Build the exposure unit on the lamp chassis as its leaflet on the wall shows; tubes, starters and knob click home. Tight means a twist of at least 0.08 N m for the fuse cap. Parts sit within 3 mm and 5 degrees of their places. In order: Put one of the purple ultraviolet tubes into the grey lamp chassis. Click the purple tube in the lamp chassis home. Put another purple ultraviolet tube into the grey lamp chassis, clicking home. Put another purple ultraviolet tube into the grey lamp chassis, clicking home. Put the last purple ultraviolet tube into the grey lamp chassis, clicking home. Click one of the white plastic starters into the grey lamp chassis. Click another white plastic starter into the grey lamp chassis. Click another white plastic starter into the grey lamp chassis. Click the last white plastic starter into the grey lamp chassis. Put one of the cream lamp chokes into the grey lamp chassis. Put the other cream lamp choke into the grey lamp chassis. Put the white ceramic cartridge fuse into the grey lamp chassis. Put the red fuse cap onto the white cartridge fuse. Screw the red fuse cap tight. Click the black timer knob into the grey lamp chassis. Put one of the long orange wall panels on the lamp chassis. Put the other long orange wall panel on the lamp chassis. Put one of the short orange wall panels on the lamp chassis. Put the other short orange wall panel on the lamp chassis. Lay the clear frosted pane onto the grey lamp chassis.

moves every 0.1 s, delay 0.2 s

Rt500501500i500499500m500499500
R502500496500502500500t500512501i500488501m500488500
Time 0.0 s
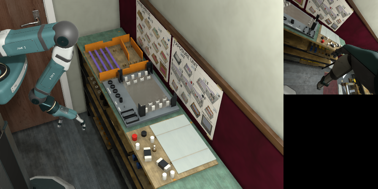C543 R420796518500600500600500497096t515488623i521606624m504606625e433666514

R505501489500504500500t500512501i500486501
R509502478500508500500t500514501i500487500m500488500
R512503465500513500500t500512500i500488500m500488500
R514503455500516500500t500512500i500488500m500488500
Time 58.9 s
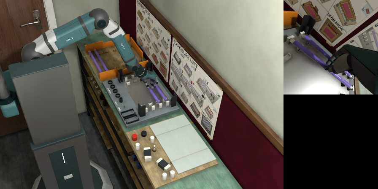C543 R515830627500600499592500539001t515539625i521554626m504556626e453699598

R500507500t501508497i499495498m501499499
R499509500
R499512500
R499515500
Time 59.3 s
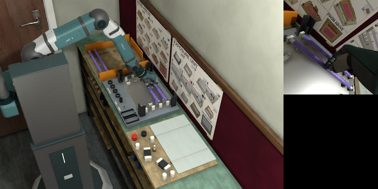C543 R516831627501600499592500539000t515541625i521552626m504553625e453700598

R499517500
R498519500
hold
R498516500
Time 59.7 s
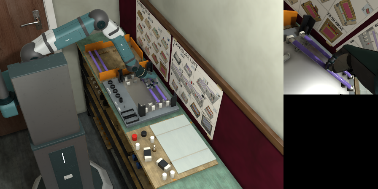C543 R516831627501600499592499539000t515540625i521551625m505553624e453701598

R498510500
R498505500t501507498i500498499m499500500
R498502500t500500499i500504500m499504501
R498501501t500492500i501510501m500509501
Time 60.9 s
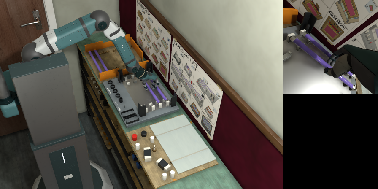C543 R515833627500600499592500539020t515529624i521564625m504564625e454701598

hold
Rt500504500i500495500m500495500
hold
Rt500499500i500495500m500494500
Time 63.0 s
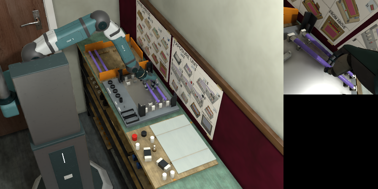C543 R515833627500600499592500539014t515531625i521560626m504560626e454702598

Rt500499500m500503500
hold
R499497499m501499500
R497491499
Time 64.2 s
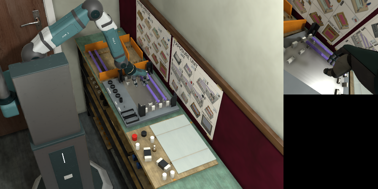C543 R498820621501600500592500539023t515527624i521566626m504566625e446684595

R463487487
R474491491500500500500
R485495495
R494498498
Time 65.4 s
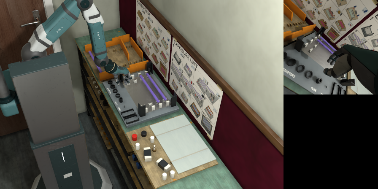C543 R475812616500600501592500539023t515527624i521566626m504566625e436672596

B556500501
B562500501
B566500501
B569500501
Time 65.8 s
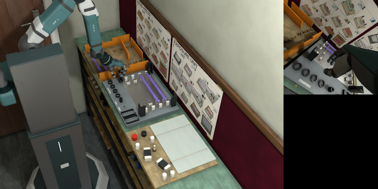C543 R467812635500600500592500540023t515527624i521566626m504566625e428672614

B570500501
B569500501
B567500501
B563500501
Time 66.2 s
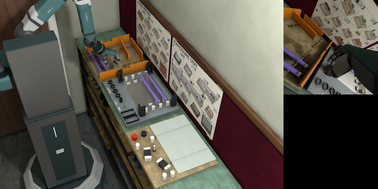C543 R455812661500600500592500540023t515527624i521566626m504566625e416672640

B558500501
B551500501
B543500501
B534500500
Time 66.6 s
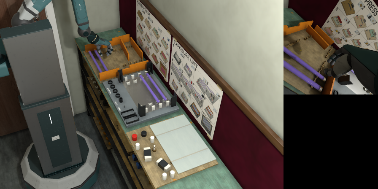C543 R443812686500600500592500540023t515527624i521566626m504566625e405672665

B524500500
B514500500
hold
hold
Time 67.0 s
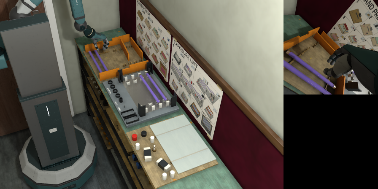C543 R437812700500600500592500540023t515527624i521566626m504566625e399672679

hold
hold
hold
R500505500
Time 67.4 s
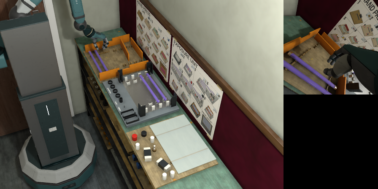C543 R437812701500600500592500540023t515527624i521566626m504566625e398672680

R500512499
R500519500
R499525501
R499526501500499500500
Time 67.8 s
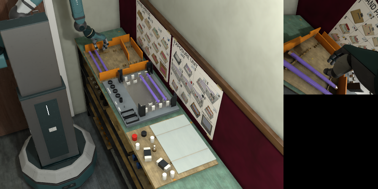C543 R436814701500600500592500540023t515527624i521566626m504566625e400675681

R499523500
R500516500
R500510500
R500504500
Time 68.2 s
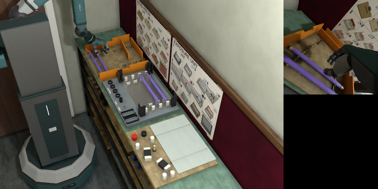C543 R436825701500600500591500541023t515527624i521566626m504566625e406684683

hold
hold
hold
hold
R500504500
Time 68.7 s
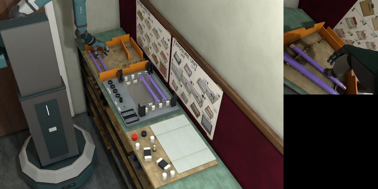C543 R436827701500600500591500541023t515527624i521566626m504566625e407686684

R500509499
R500516499500500500500
R500521499
R500521500
R500519500
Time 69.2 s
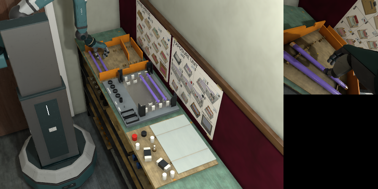C543 R436831701500600500591500541023t515527624i521566626m504566625e409690685

R500513500
R500508500
hold
R500501500
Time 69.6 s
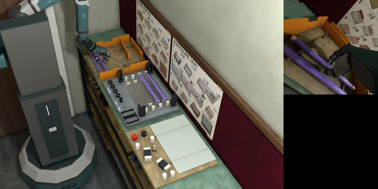C543 R436839701500600500591500541023t515527624i521566626m504566625e412698686

Rt500505500i500494500m500495500
hold
Rt500505500i500494500m500495500
Rt500504500i500494500m500495500
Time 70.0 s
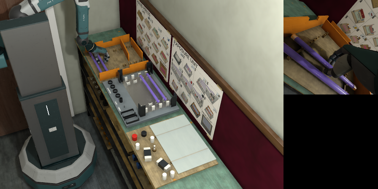C543 R436840701500600500591500541021t515528624i521564626m504564625e413699686

Rt500499500i500498500m500495500
Rt500503499i500497499m500499499
Rt501509497i500495497m500499498
Rt501514496i500492497m500498498
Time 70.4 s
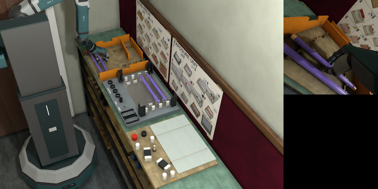C543 R436840701500600500591500541013t515531625i521559626m504559626e413699686

Rt501514496i500492497m500497499
hold
Ri499491497
Rm500496498
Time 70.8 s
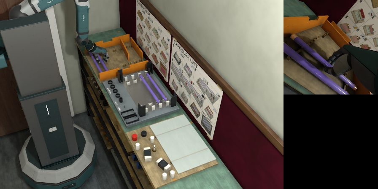C543 R436840701500600500591500541011t515533624i521558625m504559625e413699686

hold
hold
R501498498500501500500
R501495496
R501492497
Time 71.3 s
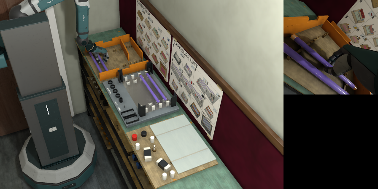C543 R436840701500600500591500541011t515533624i521558625m504559625e413699686

R501488499
R504480502
R508472504
R516471509
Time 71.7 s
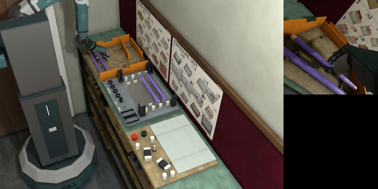C543 R437835700500600500592500540011t515533624i521558625m504559625e412696685

R524475514500499500500
R533482518
R538488521
R538493521500499500500
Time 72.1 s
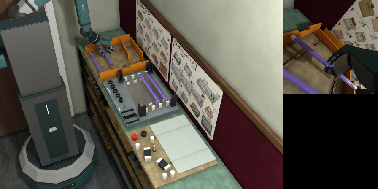C543 R445824705500600500591500541011t515533624i521558625m504559625e407685684

R534496520
R525498515
R517499510
R508499504
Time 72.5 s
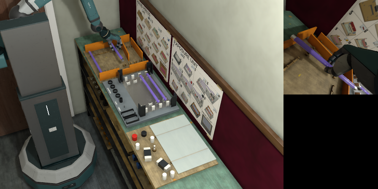C543 R460822713500600500591500542011t515533624i521558625m504559625e407686684

hold
R500500500
R500500500
hold
hold
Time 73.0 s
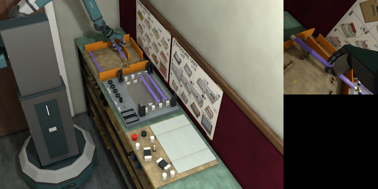C543 R463822715500600500591500542011t515533624i521558625m504559625e408688685

B498500500
B491500500
B481500500
B471500500
B462500500
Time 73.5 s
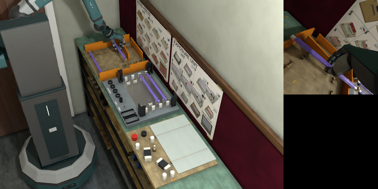C543 R464822714500600500591500542011t515533624i521558625m504559625e408688684

B453500499
B446500499
B440500499
B435500499
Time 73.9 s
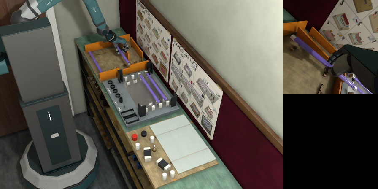C543 R470822700500600500591500542011t515533624i521558625m504559625e415688670

B431500499
B430500499
B430500499
B431500499
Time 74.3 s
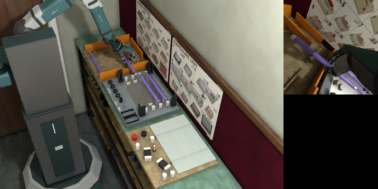C543 R482822675500600500591500541011t515533624i521558625m504559625e426688645

B434500499
B438500499
B443500500
B451500500
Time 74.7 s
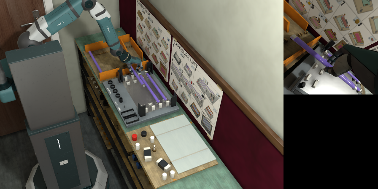C543 R494822648500600500591500541011t515533624i521558625m504559625e438688618

B460500500
B468500499
B478500499
B488500500
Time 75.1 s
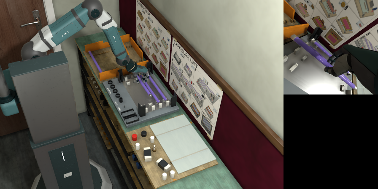C543 R503822628500600500591500541011t515533624i521558625m504559625e447688599

hold
hold
hold
hold
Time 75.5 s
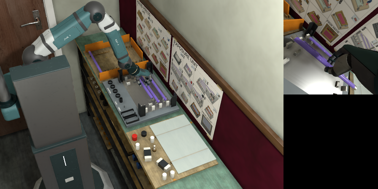C543 R505822622500600500591500541011t515533624i521558625m504559625e449688593

hold
hold
R500505500
R500510500
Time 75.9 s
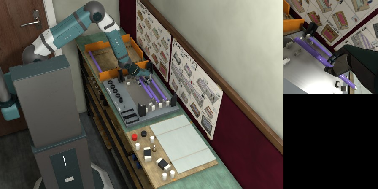C543 R505822622500600500591500541011t515533624i521558625m504559625e449688593

R500514500
R500515501501501500500
R500513500
R499510500
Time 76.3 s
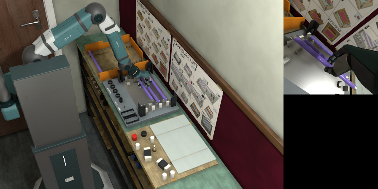C543 R505825622500600500591500541011t515533624i521558625m504559625e451691594

hold
R500501500
hold
hold
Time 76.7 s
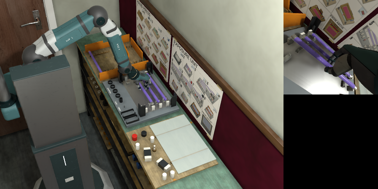C543 R505830623500600501592500540011t515533624i521558625m504559625e452694595

hold
R500501499
R501503499
R501505499
R500506500
R500507501
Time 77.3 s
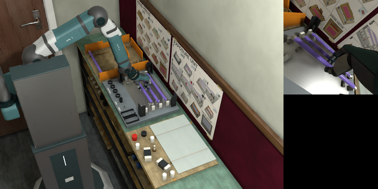C543 R505830622500600501592500540011t515533624i521558625m504559625e452695594

R500508500
R499507500
R499506500
R500503500
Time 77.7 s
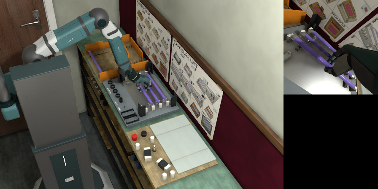C543 R505833622500600501592500540011t515533624i521558625m504559625e454698595

hold
Rm500497499
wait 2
Rt501507498i500496498m500499499
Rt500499500i500499500m500499500
Rt500498500i500502500m500502500
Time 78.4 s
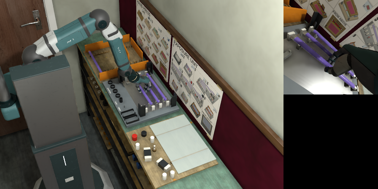C543 R505835622500600501592500540011t515533624i521558625m504559625e454699595

Rt500498500i500502500m500502500
hold
hold
R500497500t500501500i500502500
R500493500m500501500
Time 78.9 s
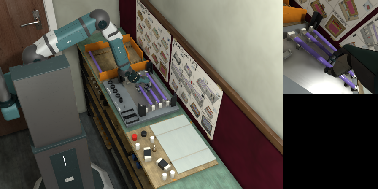C543 R505835622500600501592500540016t515530624i521560625m504561625e454699595

R500490500t500505500i500496500m500496500
R500490500t500505500
R500493500t500505500i500495500m500496500
R500495500t500505500i500495500m500496500
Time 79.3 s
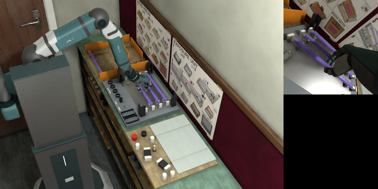C543 R505832622500600501592500540015t515532624i521561625m504561625e453697595

R500498500t500504500i500495500m500496500
R500501500t500505500i500495500m500496500
R500504500t500505500i500496500m500496500
R500506500t500501499i500498499m500500501
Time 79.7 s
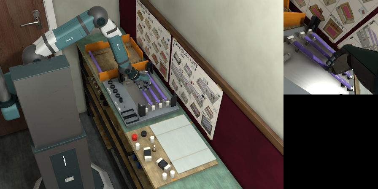C543 R505830622500600501592500540002t515538624i521554626m504555625e452695595

R499508500t501506498i500495498m500498499
R499511500
R499513500499500501500t501507498
R499516500
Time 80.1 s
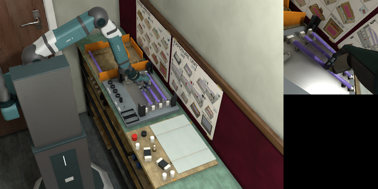C543 R505831622500600501592499540000t515539624i521551625m504554626e453696595

R499517500
hold
R499514500
R499509500
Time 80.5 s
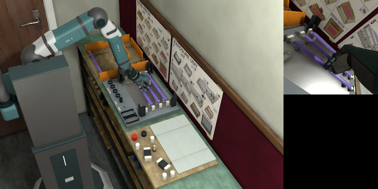C543 R505831622500600501591499540000t515539624i522551625m504554625e453696595

R499504500t501506498i499498499m500499499
R499500500t501500500i500504500m500503500
R499499500500500500500t500493500i500510500m500508500
R499501500t500490500i500512500m500509500
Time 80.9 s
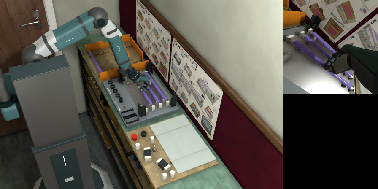C543 R505831622500600500592500540000t515540624i521551625m504554625e453696595

R499503500t500490500
R500504500t500495500
R500505500
R500505500
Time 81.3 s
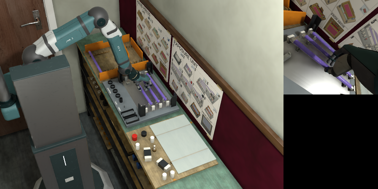C543 R505831622499600500592500540017t515531624i521563625m504563625e453696595

R500505500
R500504500
hold
R500501500
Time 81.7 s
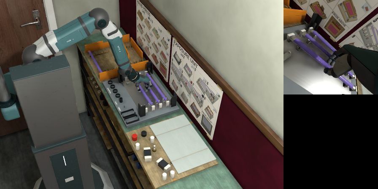C543 R505833622499600500592500540020t515529624i521564625m504564625e454698595

Rt500505500i500496500m500496500
hold
Ri500495500m500495500
Rt500498500i500495500m500495500
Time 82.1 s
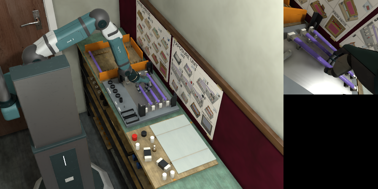C543 R505834622499600500592500540016t515531624i521562625m504562625e454698595

Ri500497500m500501500
Rt501507498i500498499m500499499
Rt501515496i499495497m500498498
Rt501517495i499491496m500495498
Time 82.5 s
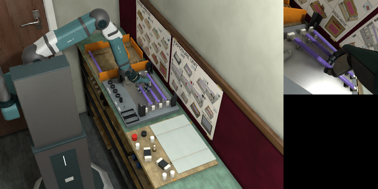C543 R505834622500600500592500540014t515530624i521559626m504560625e454698595

hold
R501498500i500490497m501494498
R501496500
hold
hold
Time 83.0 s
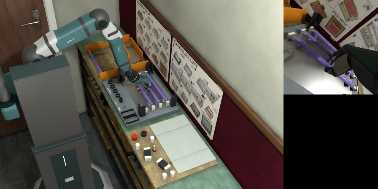C543 R505834622499600500592500540011t515533624i521559625m504559625e454698595

Rt501511496i499493497m500496498
Rt500504499i500498499m500499499
Rt500499500i500501500m500501500
Rt500497500i500504500m500504500
Rt500496499i500505500m500505500
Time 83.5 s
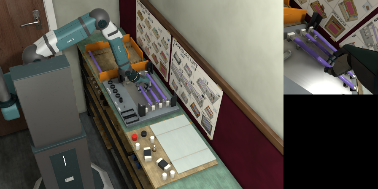C543 R505834622500600500592500540013t515531624i522558625m505559625e454698595

Rt500497500
Rt500499500i500504500m500503500
Rm500502500
R499499500
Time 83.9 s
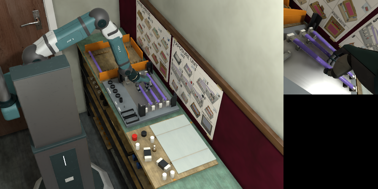C543 R505833622500600500592500540022t515527624i522563625m505564625e453697595

R498494499
R495488498
R486480494501500498500
R477473489501500497500
R467472484501500496500
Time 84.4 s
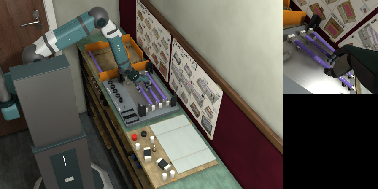C543 R504831622500600500592500540023t515528624i522566625m505566625e453695595

R461474482502500496500
R459477481502500495500
R461479482502500496500
R470485486501500497500
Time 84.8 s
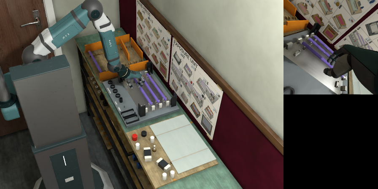C543 R492819616505600503591494540023t515528624i522566625m505566625e447683592

R481490491
R491496496500500499500
R497499499
hold
